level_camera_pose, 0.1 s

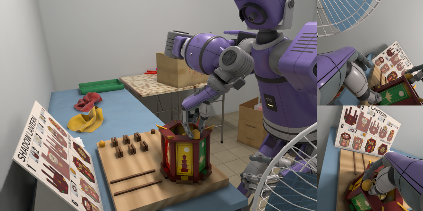R 91 293 606, 0 100 0, -98 0 18, 0, tips 2 36 125, 29 58 125, 7 45 70, -10 43 61. L 228 373 537, -83 7 55, 55 -11 83, 70, tips 15 -4 124, 21 -89 126, 4 -89 125, -12 -90 122. Base. Camera 486, -2 32 95, 100 5 0
R523573402500600500402500518000t500500500i500500500m500500500r500500500 L557593384417507555555489583070t500500500i500500500m500500500r500500500 B500500500

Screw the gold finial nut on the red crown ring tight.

Rt507504500i495494498 Li500501500
